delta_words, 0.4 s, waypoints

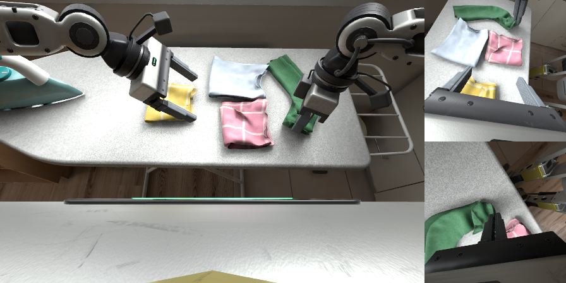R 197 406 221, -11 97 -22, -44 -24 -86, 3. L -47 359 270, 67 74 0, 1 0 -100, 98. Base. Head 0 66. Camera 1324, 0 91 41, 100 0 0

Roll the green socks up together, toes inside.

R right 9 up 7 away 18 tipnear 11 tipleft 6 close 1 L right 0 close 1 B500500500
